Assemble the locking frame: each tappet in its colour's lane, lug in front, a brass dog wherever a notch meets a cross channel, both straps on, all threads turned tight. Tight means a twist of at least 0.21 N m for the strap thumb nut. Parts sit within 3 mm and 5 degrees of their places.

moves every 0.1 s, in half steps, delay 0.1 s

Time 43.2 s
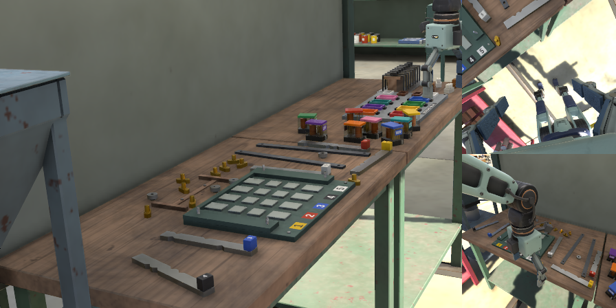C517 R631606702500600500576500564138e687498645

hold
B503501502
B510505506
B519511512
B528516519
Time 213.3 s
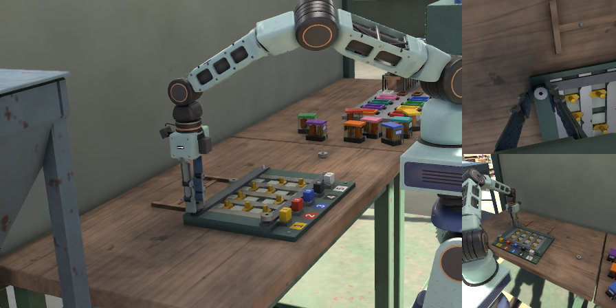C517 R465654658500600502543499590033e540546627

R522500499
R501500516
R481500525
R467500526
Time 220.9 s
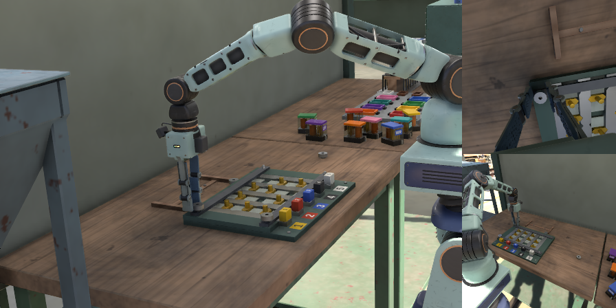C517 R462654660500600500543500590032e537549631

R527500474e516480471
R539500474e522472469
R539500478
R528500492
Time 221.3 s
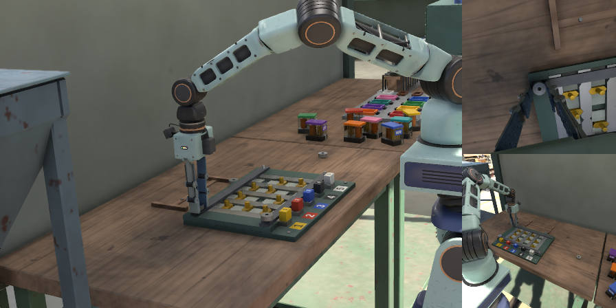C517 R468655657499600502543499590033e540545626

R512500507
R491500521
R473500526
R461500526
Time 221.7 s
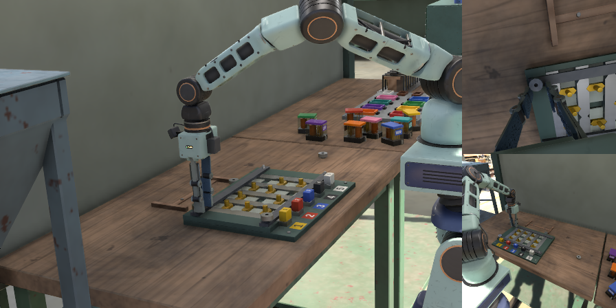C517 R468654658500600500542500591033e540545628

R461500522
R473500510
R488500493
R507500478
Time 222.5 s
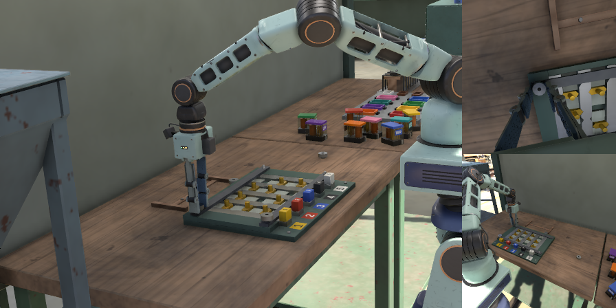C517 R468655657499600501543499590033e540545627

R512500507
R491500521
R475500523
R473500516
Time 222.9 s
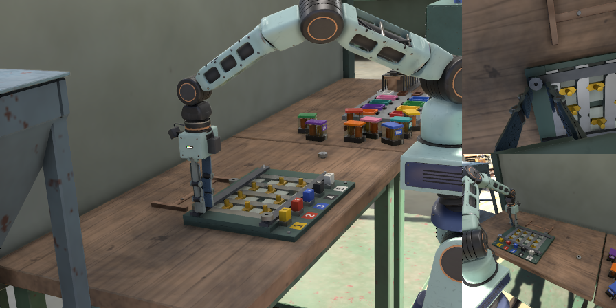C517 R469654657500600500542500591033e541543626

R484502503
R494500498
hold
hold
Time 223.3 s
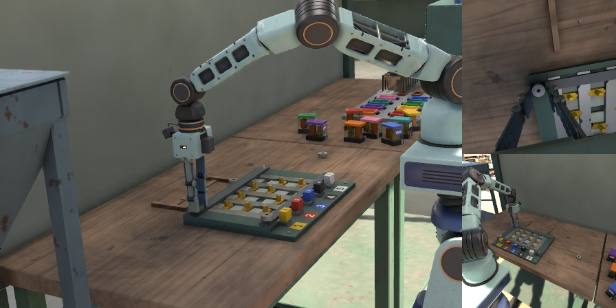C517 R466655658500600501543500590032e539546628

R500500498500500500468
hold
hold
R500500500
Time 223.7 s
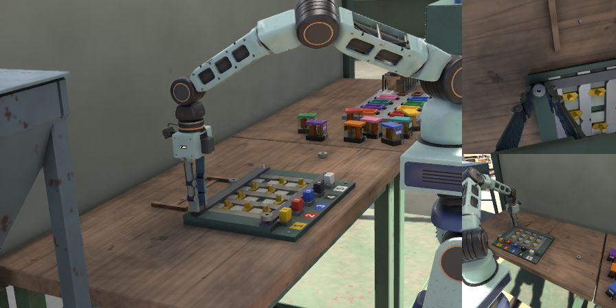C517 R466654658500600501543500590028e539546628

hold
hold
R500500500500512500500
R500500500500524500500
R500500500500536500500
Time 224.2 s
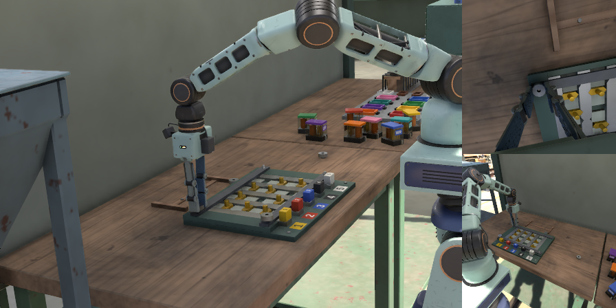C517 R466654658500600501546500589027e539546627

R500500500500544500500
R500500500500488500500
hold
hold
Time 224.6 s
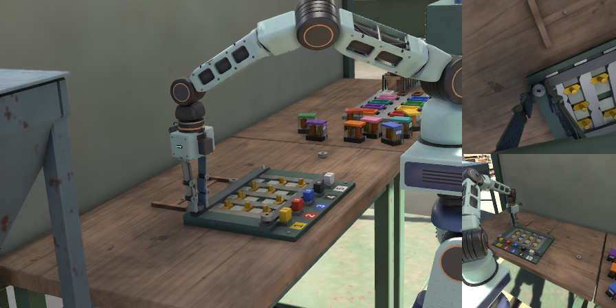C517 R466654658500600501557500582027e539546627

hold
hold
R500500500500508500500
R500500500500518500500
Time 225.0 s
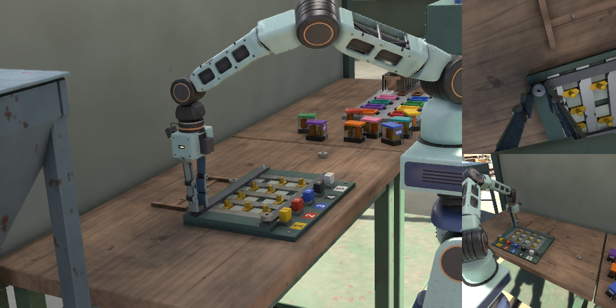C517 R466654658500600501553500585027e539546627

hold
R500500500500506500500
hold
hold
R500500500500504500510
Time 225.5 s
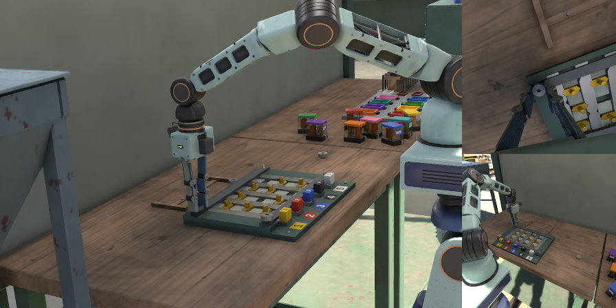C517 R466654658500600501558500581027e539546627

R500500500500504500506
hold
hold
hold
hold
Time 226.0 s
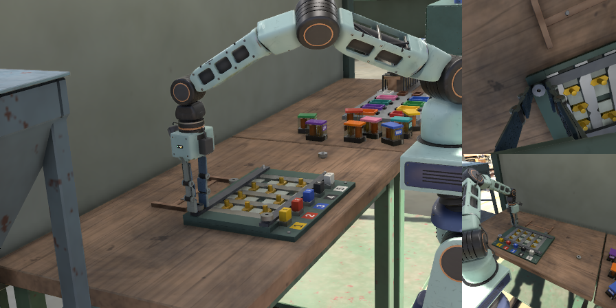C517 R466654658500600501560500580033e539546627

R500484502
R502468508
R512462533
R522466565500500500511e507476524
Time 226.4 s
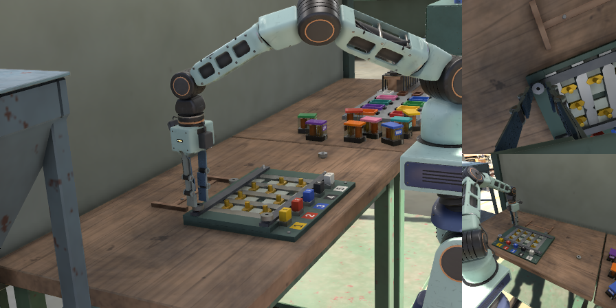C517 R467650659500600501560500580033e540544627

R527478591e502482536
R532492600
R532500604500502500500
R532500606
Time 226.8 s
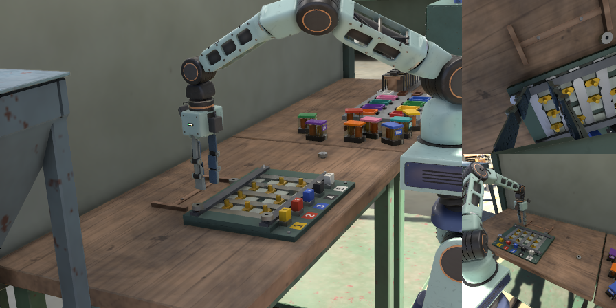C517 R473646679500600500560500580044e541540635

R532500604
R534500604e495504552
R534500604502502500500
R532502604
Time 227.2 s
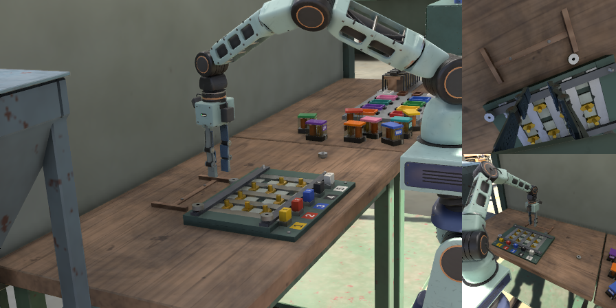C517 R481646703500600500561500580044e540539648

R532508600500502500500
R529516588
R520528565
R512540541
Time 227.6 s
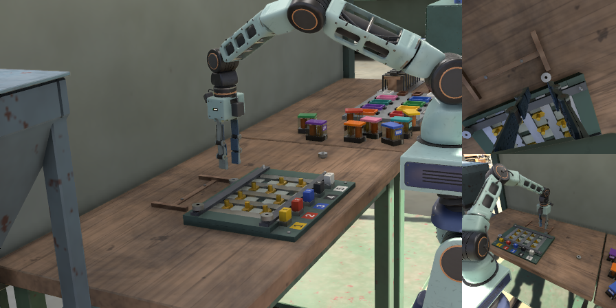C517 R487649723500600500562500579044e540542661

R507540520
R502530506e490518499
R500514500
R500504500
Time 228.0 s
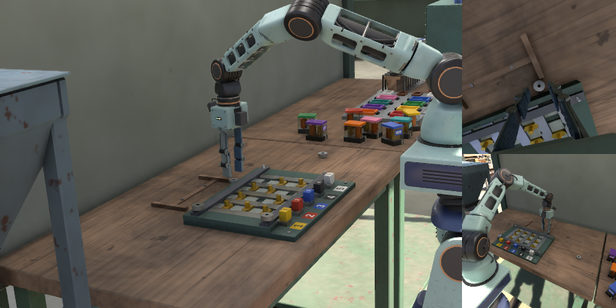C517 R489656727500600500562500579044e538547666

hold
hold
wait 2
R500516500
R498532500500500500493
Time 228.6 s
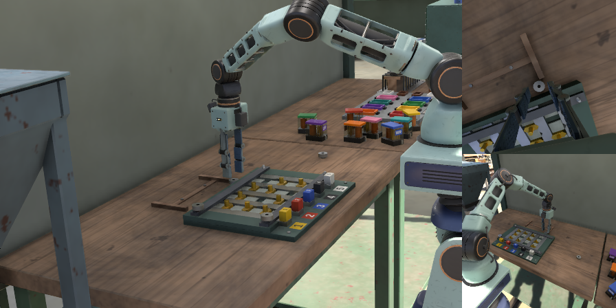C517 R489656727500600501562500579044e538547665

R498534500
R500524500
R502514500
hold
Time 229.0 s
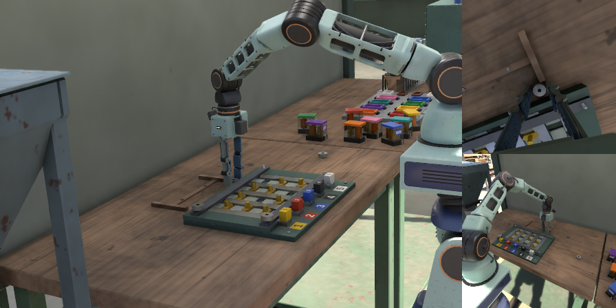C517 R489663727500600501562500579037e537550666

hold
R500498500500500500463
hold
R500500500
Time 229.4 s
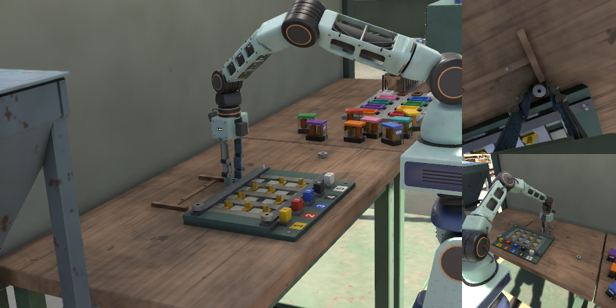C517 R489663727500600501562500579036e537551666

hold
hold
hold
R500484500
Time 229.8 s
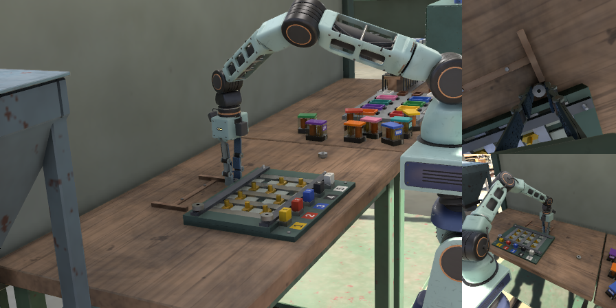C517 R489663727500600501562500579029e537551666

R500466500500496500500
R506452502500476500500
R512448505500452500500
R521456509500434500500
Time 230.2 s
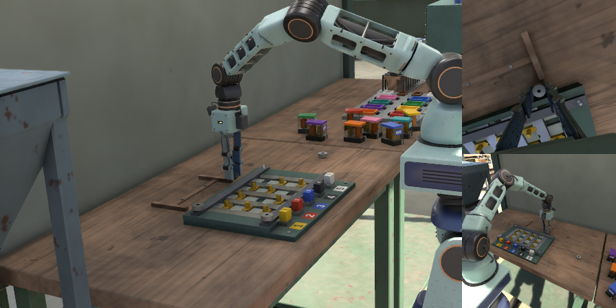C517 R489657727500600501555500583029e538546666

R527470510500422498500e523466513
R529482512500418500500e523472515
R533490514500418500500
R535494514500416500500
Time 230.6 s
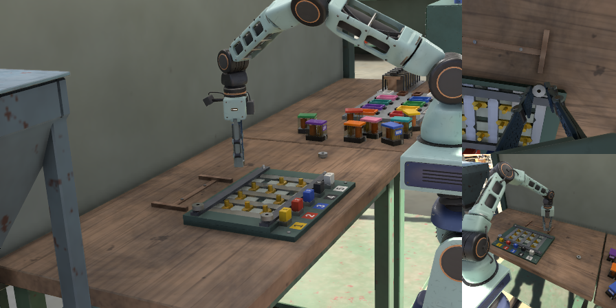C517 R494650729500600501502499600029e544538669

R535496514500418498500
R535500514500416498500
R535500514500416500500
R537502514500416500500
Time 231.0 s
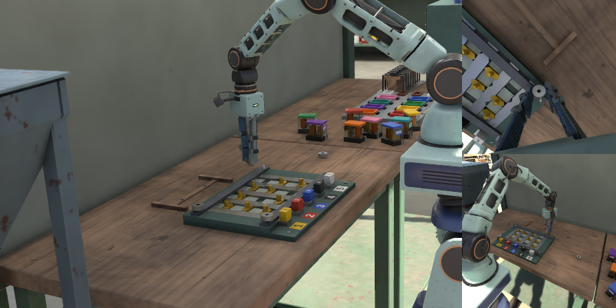C517 R502649732500600501442500582029e550533675

R535504514500422500500e523482523
R527510512500444500500
R520514507500466500500
R512510503
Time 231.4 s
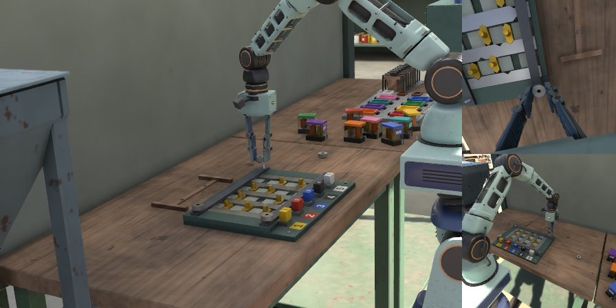C517 R509650735500600500408500539029e555529680

R504502500500496500500
hold
hold
R498500502
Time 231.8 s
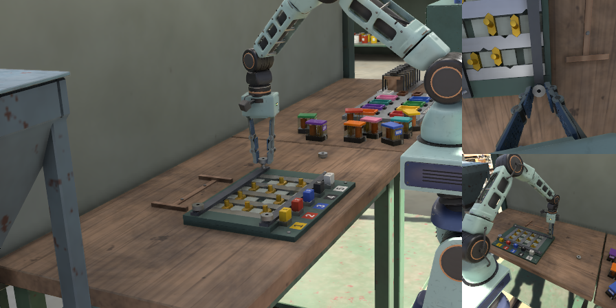C517 R511652736500600501405500532029e556528682

R498502502
R500508502
R500512500
R500510500
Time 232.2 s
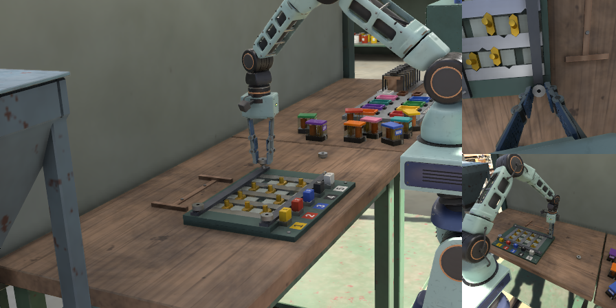C517 R511652736500600501405500533029e556529682

R500506500
R498506500
hold
hold
R498506500500548500500
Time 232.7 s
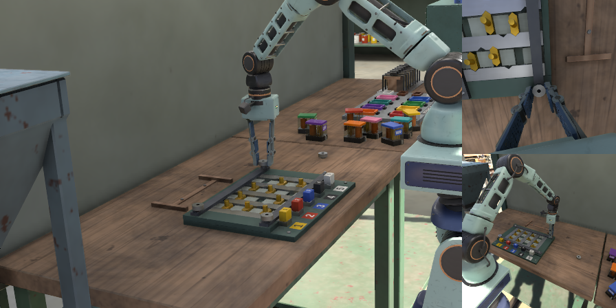C517 R511653736500600501406500533029e555530682

R500506500500596500500
R500506500500612498500e472516470
R498506500500616498500
R498506500500616498500
